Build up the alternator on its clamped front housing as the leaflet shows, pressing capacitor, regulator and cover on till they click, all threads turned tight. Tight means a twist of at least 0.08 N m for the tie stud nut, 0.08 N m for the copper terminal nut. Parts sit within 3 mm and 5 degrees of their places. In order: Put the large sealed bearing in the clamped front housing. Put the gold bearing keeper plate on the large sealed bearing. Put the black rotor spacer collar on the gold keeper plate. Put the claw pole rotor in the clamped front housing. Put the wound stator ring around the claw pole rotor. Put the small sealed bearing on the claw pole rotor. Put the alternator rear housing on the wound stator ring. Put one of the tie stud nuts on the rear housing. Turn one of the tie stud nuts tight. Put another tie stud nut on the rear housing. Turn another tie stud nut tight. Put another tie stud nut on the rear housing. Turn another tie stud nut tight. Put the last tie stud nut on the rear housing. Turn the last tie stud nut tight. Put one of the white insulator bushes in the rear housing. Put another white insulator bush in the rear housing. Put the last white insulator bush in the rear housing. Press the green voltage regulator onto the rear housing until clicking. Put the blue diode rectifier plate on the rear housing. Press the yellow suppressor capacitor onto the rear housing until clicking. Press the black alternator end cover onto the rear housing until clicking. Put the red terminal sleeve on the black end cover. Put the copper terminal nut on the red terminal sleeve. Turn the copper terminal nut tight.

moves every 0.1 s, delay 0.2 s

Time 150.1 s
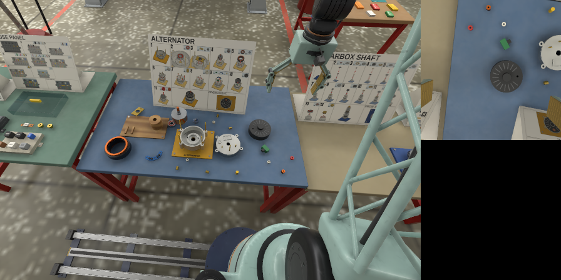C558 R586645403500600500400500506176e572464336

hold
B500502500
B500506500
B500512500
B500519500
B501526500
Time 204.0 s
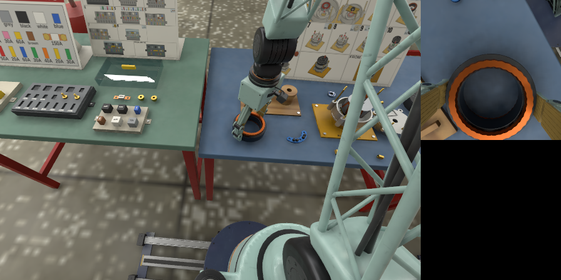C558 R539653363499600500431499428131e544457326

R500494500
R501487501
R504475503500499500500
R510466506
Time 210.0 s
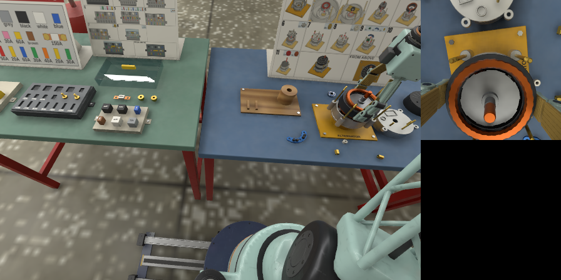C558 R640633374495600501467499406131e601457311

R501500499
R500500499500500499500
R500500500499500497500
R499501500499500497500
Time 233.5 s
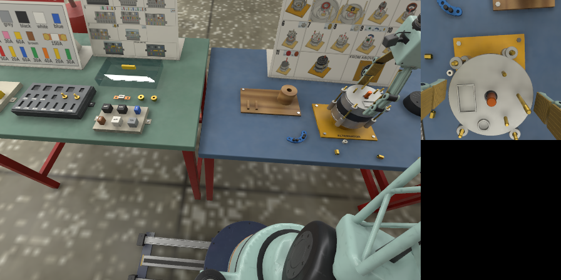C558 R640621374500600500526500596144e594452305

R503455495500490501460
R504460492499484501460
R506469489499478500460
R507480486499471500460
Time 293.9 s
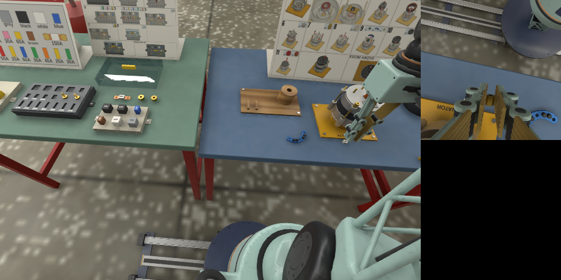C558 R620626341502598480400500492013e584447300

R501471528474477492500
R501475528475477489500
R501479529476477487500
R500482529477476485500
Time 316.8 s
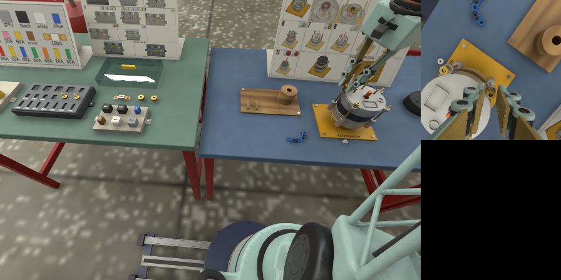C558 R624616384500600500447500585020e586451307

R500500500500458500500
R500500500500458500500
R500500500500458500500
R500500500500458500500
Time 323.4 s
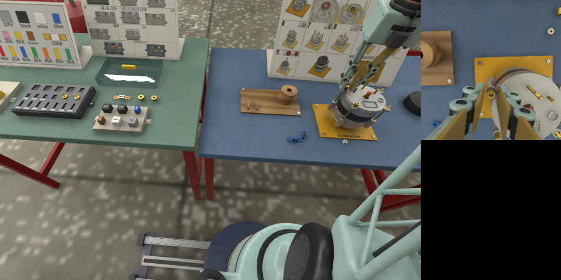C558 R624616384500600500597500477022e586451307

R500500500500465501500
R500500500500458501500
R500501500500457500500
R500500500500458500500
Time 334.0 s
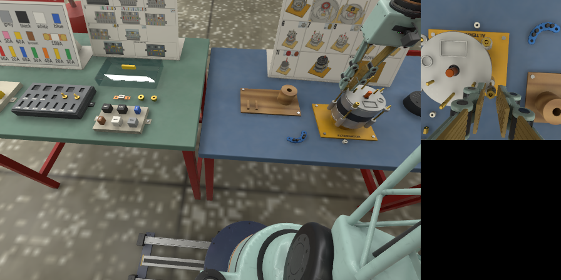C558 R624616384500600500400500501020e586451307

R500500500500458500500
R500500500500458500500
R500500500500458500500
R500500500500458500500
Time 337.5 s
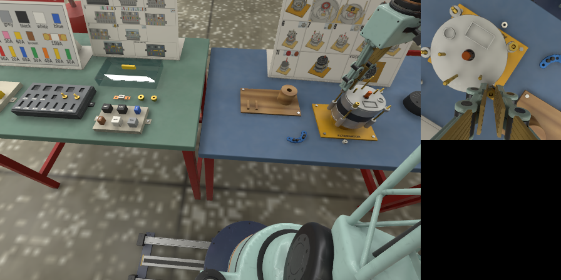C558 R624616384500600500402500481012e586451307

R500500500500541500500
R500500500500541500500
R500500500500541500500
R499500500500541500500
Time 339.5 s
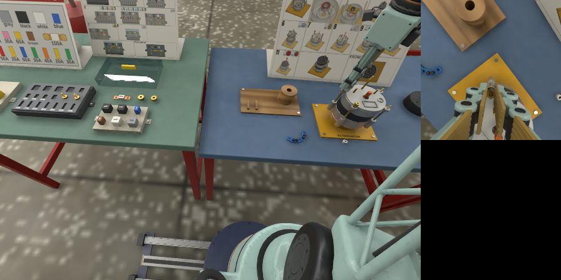C558 R624616384500600500579500562012e586451307

hold
hold
hold
hold
hold
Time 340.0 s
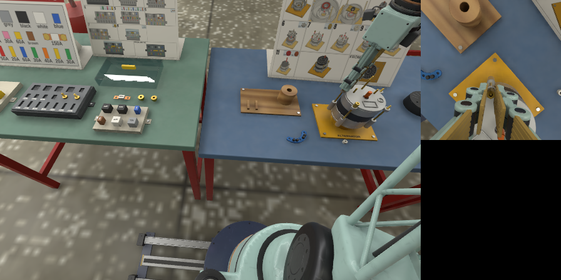C558 R624616384500600500580500560012e586451307

R500499500500502500500
hold
R500499500500501500500
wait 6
R500499500500501500510
R500499500500501500509
hold
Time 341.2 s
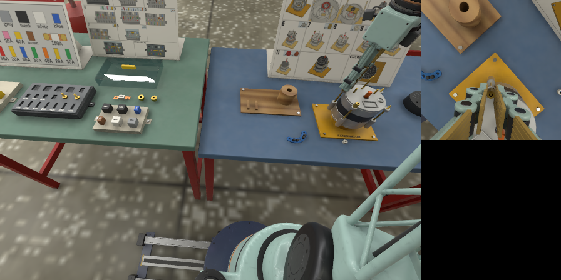C558 R624616384500600500581500559013e586451307

hold
R500500500
hold
hold
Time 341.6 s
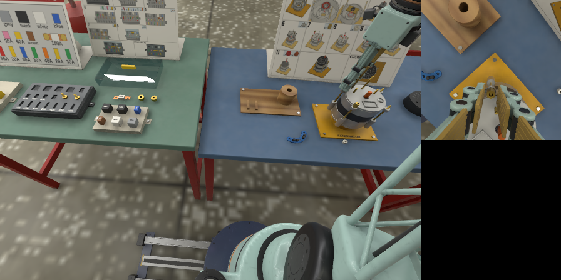C558 R624616384500600500581500559022e586451307

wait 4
R500501500
hold
hold
hold
R500494500
R500489500
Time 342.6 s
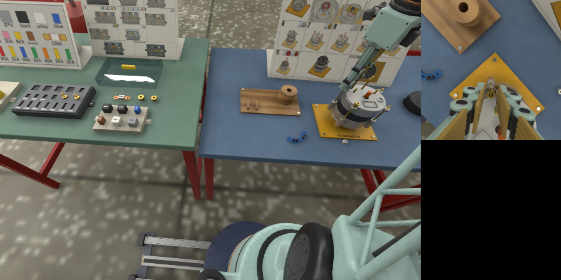C558 R624616384500600500581500559022e586451307

R501483501
R504482505500501500506
R510485512500503500500
R518492522500505500500
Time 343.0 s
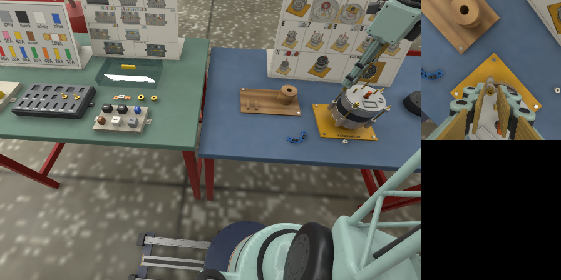C558 R625610385500600500581500558022e585449304

R527501532499508500500
R533507539500510500500
R537514543500512500500
R540518543501513500500
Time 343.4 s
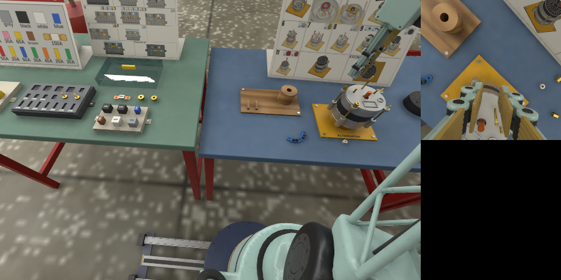C558 R635609397500600499587501549028e591455313

R541522543501514499500
R541526541501515498500
R540530538502517498500
R540534534502518498500
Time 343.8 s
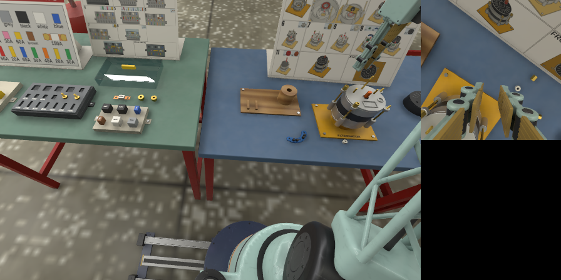C558 R653619416498600497596502528028e603469330

R538537527502519498500
R534540521502519498500
R528539512503518498500
R521535505503516497500
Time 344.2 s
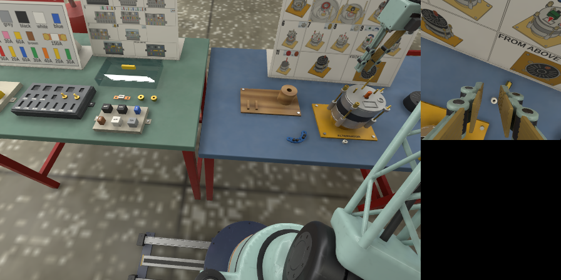C558 R667632426498600497600502504028e616485343

R514528499502513497500
R509523497502510498500
R506516496502506498500
R503511497501503499500
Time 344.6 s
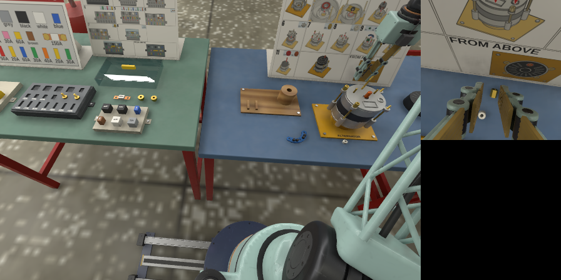C558 R673644427499600499599501485028e621492347

hold
hold
hold
R501505500500502499500
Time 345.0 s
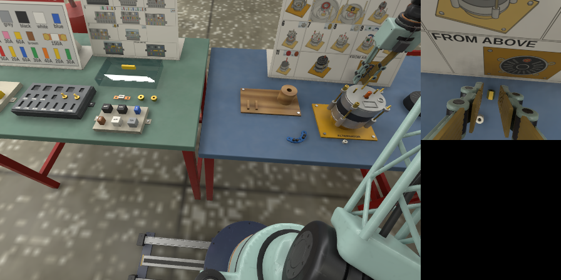C558 R674647426499600500598501482028e622492347

R501510500500503499500
R501516500
R501517499500501500500
R501515499
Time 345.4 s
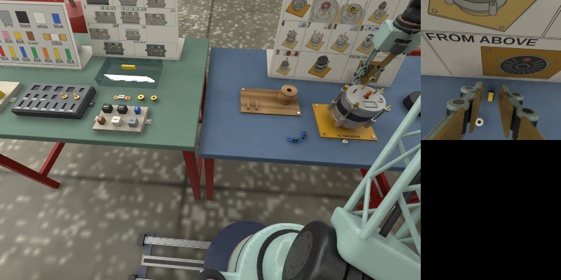C558 R674651426500600499598500480028e623494348

R500510500
R500504500
R500502500501500500490
R500502500500500500490
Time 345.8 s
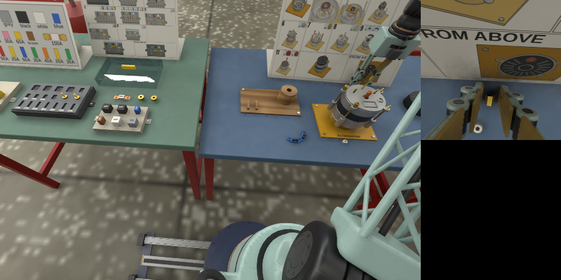C558 R675655426500600499598500479028e624496350

R500502500500500500490
R500502501500500500478
R500501500
hold
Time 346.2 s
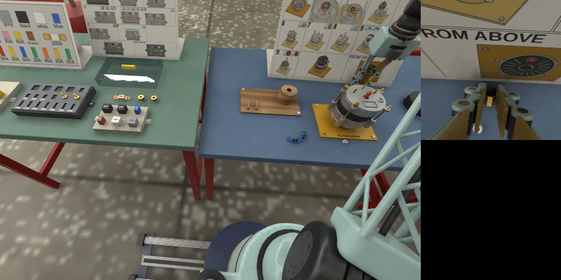C558 R675655426500600500598500479014e624496349

hold
hold
R500496500
R500489500
R499477498502499499500
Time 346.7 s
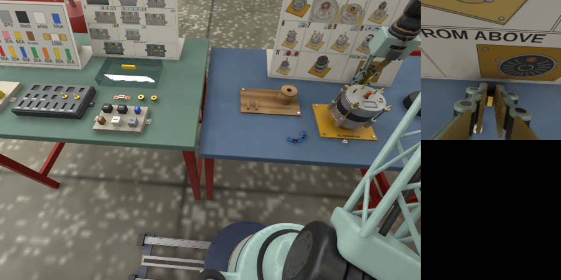C558 R675654426500600500598500479013e624495349

R498468495505496499500
R497462490510492499500
R496463485514488499500
R495470484515487500500
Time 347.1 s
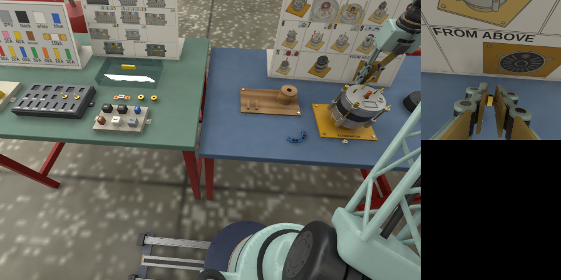C558 R674643424502600507599499485013e620485341

R495477485514488500500
R496483487513489501500
R497484487513489502500
R497486487512490503500
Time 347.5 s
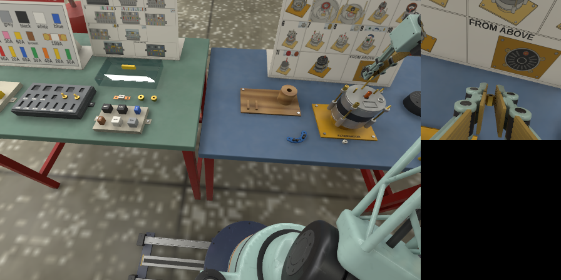C558 R672632418501596528600499502013e618472325

R497488488512490503500
R496489488512490503500
R497489488512489503500
R496489487513489504500
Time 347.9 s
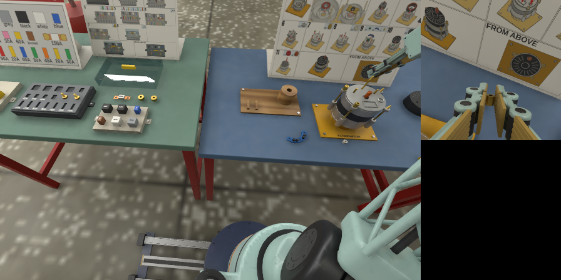C558 R670627412494590544599499516013e620466315

R496488486514488505500
R496488485516487506500
R495488483518484509500
R493486479521481511500
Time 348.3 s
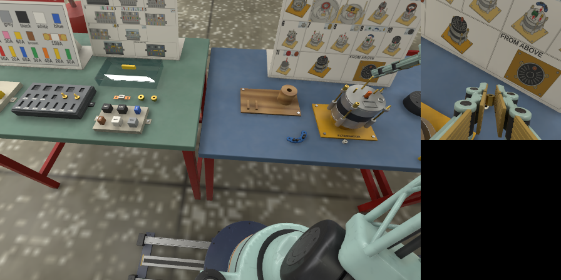C558 R669622406482580558595499532013e626465307

R493485476523479513500
R493486476523478515500
R493488476522478518500
R492490475520478519500
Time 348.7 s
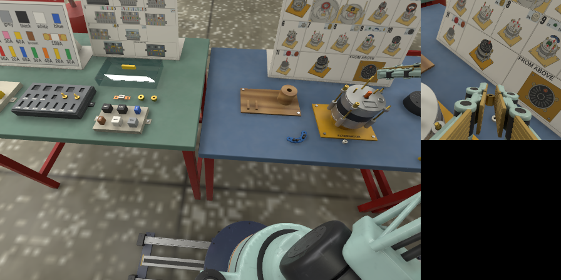C558 R666616397456557569583498555013e643473300

R492492475519478520500
R493493475518479520500
R494496478515481520500
R494499481512483518500
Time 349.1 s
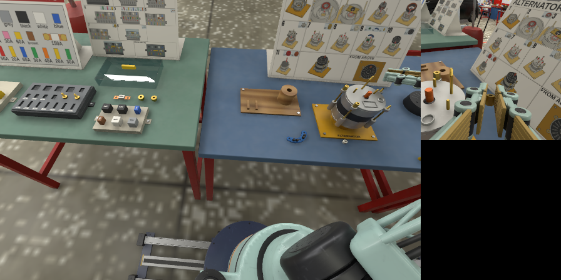C558 R663612387427527563565499576013e664493302

R495503485509487515500
R497505488507490512500
R498507493505494508500
R498509497
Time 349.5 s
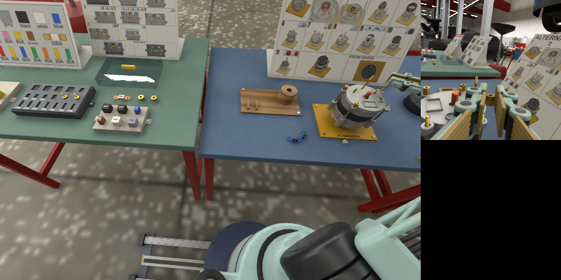C558 R661612380413504550550500587013e676511307

hold
R500503500
hold
hold
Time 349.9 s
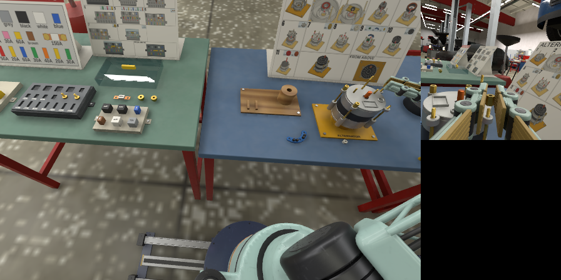C558 R660614380412500548548499588013e678515309

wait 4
R500501500
R500503500
R500505500
R500505500
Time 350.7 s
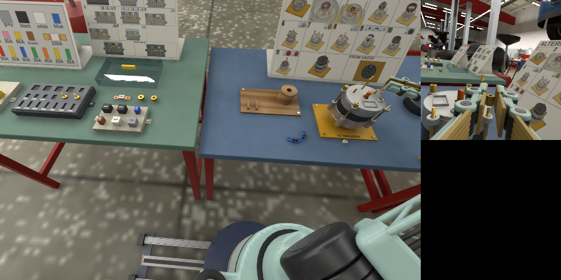C558 R661615380412500548548500588013e678516309

R500505500
R499505500
R500506500
R500505500
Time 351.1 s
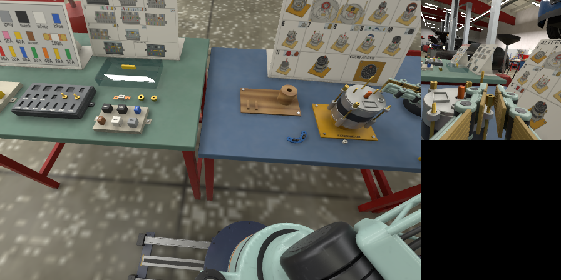C558 R661617380412500548548500588013e679517310

hold
hold
R500500500
hold
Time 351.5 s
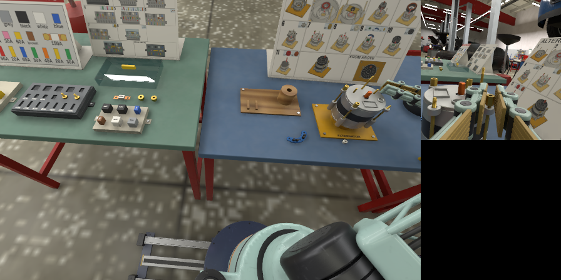C558 R661618380412500548548500588013e679518310

hold
hold
R500500500500500500510
hold
hold
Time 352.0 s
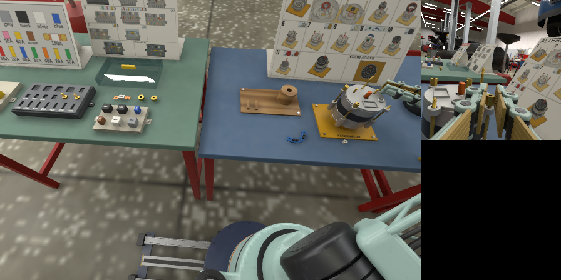C558 R661618380412500548548500588014e679518310

hold
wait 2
R499499500497500496500
R499498501495500491500
R498497501493500487500
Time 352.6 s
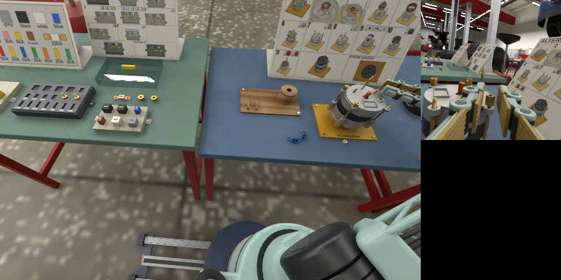C558 R660619379412500548548500588024e679517309

R499498501491500485500
R498497500490500483500
R498496501490499481500
R498496501490499480500
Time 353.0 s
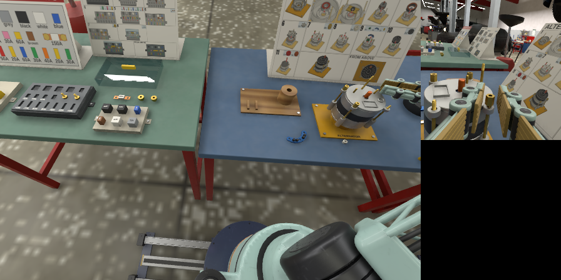C558 R660617380415524546548501588024e670503307

R498497502489499479500
R497498501488497478500
R497498502488494477500
R498498502489490476500
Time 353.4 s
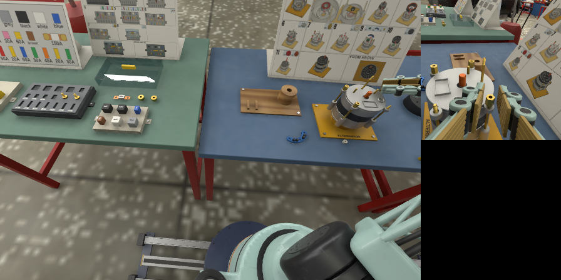C558 R659616380423548541547500588024e655485305

R498499502490486475500
R498500502490484475500
R499500502491483475500
R499500501493484475500
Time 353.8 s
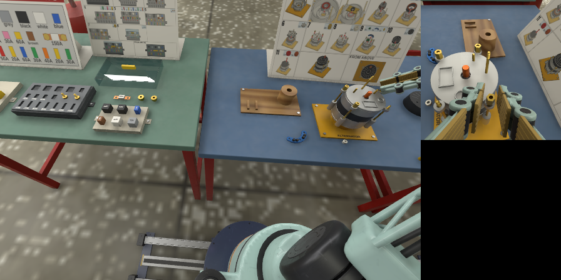C558 R658616381438576522533499594024e637473309

R498501501495484475500
R498500500497486476500
R498500501497488478500
R498500500498491480500
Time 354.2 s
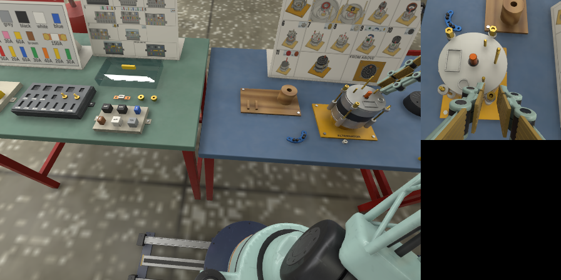C558 R658616381464593504511499599024e620464311

R498500501499493481500
R498500500499495483500
R497500500500495486500
R498501500500482492500
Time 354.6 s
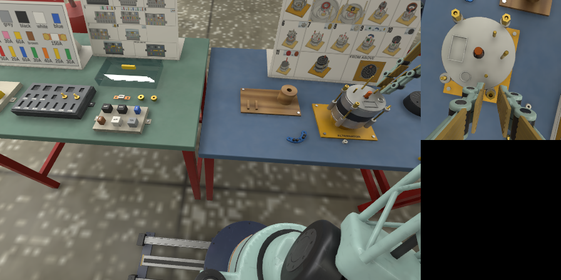C558 R657616382490600500499500600024e606458310

R499499499500468496500
R501500500500460499500
R499500499500458500500
R500501500500459500500
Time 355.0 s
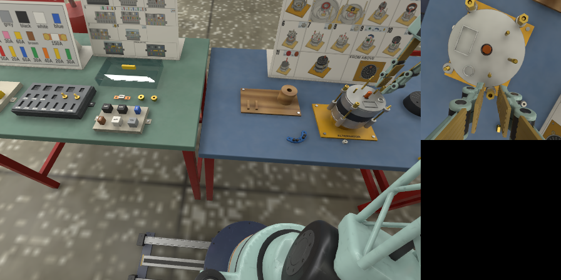C558 R657616381501600500467500594024e602456309

R500501500499459500500
R500500500499459500500
R500500500500459500500
R500500500500459500500
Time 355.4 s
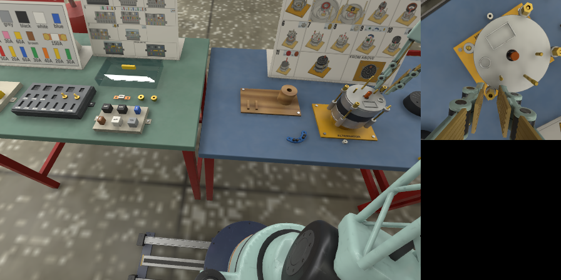C558 R657616381501600500419501559023e602456309

R500500500500459500500
R500500500499459500500
R500500500500459500500
R500500500500459500500
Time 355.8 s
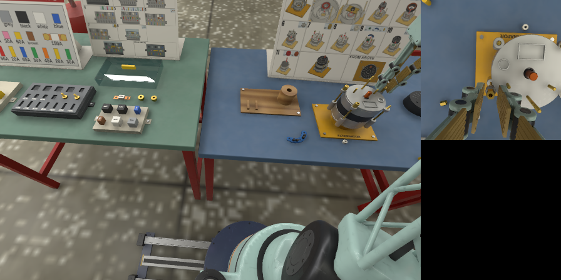C558 R657616381500600500400500502023e602456309

R500500500500459500500
R500500500500459500500
R500500500500459500500
R500500500500459500500
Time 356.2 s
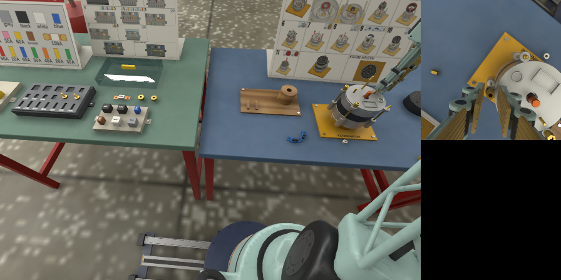C558 R657616382501600500417500445023e602456309

R500500500500459500500
R500500500499459500500
R500500500499459500500
R500500500500464500500
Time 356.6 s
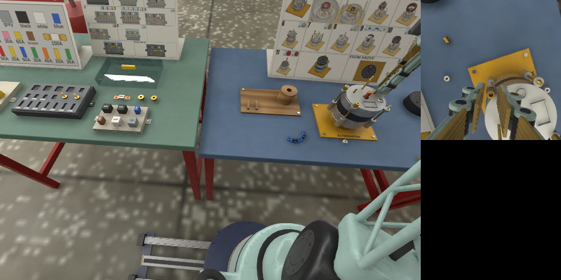C558 R657616381500600500463500407023e602456309

R500500500500479500500
hold
hold
hold
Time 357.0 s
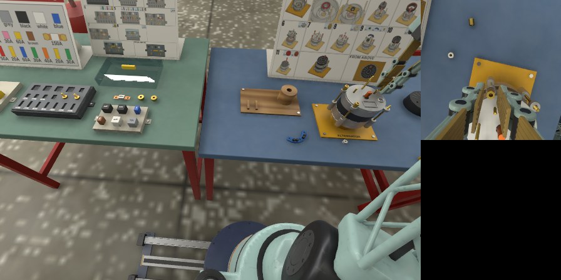C558 R657616382501600500504500400024e602456309

hold
R501501500500500501485
hold
hold
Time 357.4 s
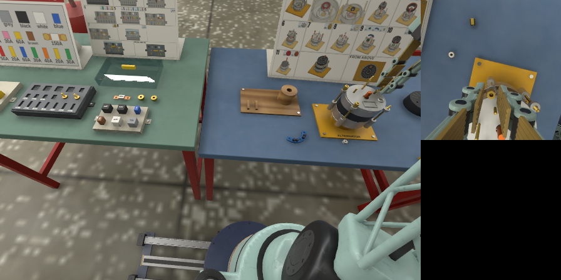C558 R657616382500600500503500400023e603456309

hold
R500499500
hold
hold
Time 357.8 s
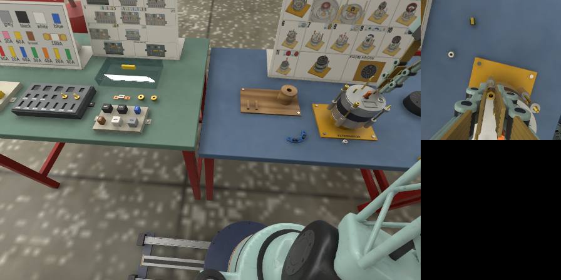C558 R657617381500600500503500400012e603456309

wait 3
R500498500
hold
hold
R500498500500517500500
R500498500500534500500
R500498500500542500500
R500498500500542500500
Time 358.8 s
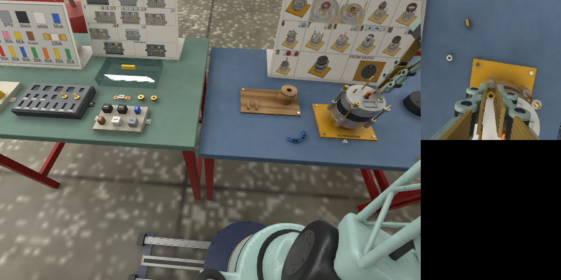C558 R657617381500600500479500402012e603456309

R500498500500542500500
R500498500500541500500
R500498500500541500500
R500498500500541500500
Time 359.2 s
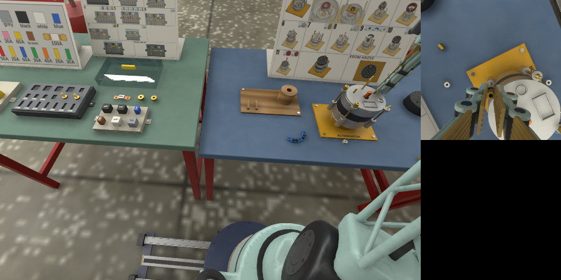C558 R657617381500600500427500432012e603456309

R500498500500542500500
R500498500500542500500
R500498501500541500500
R500498501500541500500
